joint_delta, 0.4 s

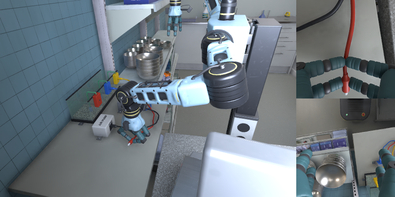R joints 154 45 -116 121 -42 90 156, 316 -140 1246, 0 0 -100, 0 100 0, 112, tips 19 -66 131, 19 66 131, -19 66 131, -19 -66 131. L joints 84 104 -102 117 85 -73 3, 318 462 946, 0 -3 -100, -98 18 0, 0, tips 19 6 108, 19 -8 108, -19 -11 107, -19 11 107. Torso joints 770. Base. Camera 51 945 1465, 33 -79 -51, -93 -36 -5

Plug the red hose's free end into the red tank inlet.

R500500500501500499500500 L526484501562495460361500t500486488i500520481m500519483r500481484 B500500500
